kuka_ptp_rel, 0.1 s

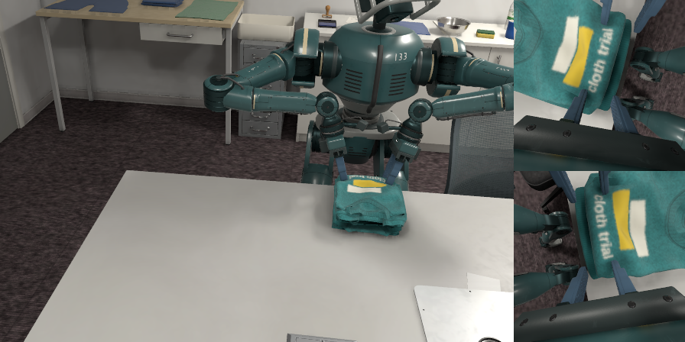R joints 79 47 -92 140 -112 72 0, 307 -77 797, 15 31 -94, 98 5 17, 42. L joints 102 36 -114 138 -113 58 19, 310 54 796, 19 -28 -94, -98 -3 -19, 42. Torso joints 267. Base. Camera 1613 -212 1559, -86 -7 -51, -11 99 3

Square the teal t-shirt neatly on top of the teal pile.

R: PTP_REL {A1 0.03, A2 0.07, A3 0.08, A4 -0.39, A5 0.22, A6 -0.13, A7 -0.47}
L: PTP_REL {A1 0.03, A2 0.05, A3 0.06, A4 -0.51, A5 0.40, A6 -0.17, A7 -0.67}
